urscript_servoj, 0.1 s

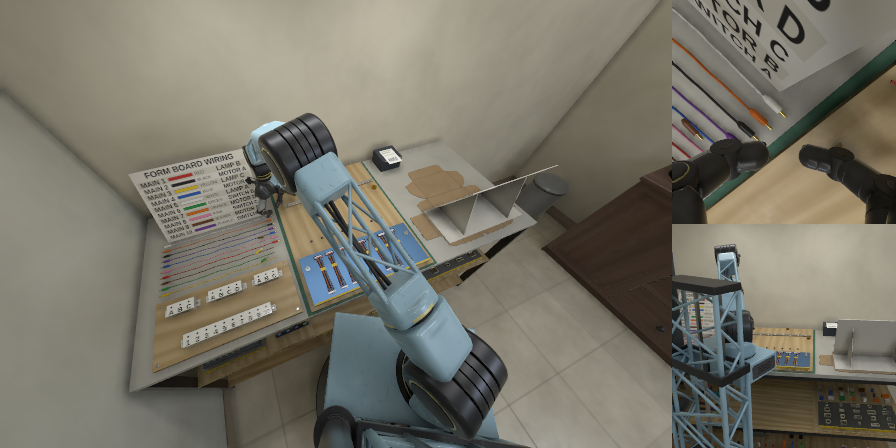R joints -48 57 -7 71 11 59 56, 628 569 45, -12 -3 -99, 94 -33 -10, 27, tips 0 -26 158, 30 124 158, 0 24 160, -30 125 157. Torso joints 488. Base. Head 7 54. Camera 14 213 828, 59 7 -81, 12 -99 0
servoj([-0.8370, 0.9891, -0.1279, 1.2370, 0.1910, 1.0350, 0.9846])
rq_move(210)
set_thumb([0.000, -0.026, 0.158])
set_index([0.030, 0.124, 0.158])
set_middle([0.000, 0.024, 0.160])
set_ring([-0.030, 0.125, 0.157])
set_torso([0.488])
set_base([0.000, 0.000, 0.0000])
set_head([0.1180, 0.9376])

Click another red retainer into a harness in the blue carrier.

servoj([-0.8302, 1.0131, -0.1146, 1.1978, 0.1813, 1.0499, 0.9441])
set_thumb([0.000, -0.027, 0.159])
set_index([0.030, 0.125, 0.157])
set_base([0.000, 0.000, 0.0001])
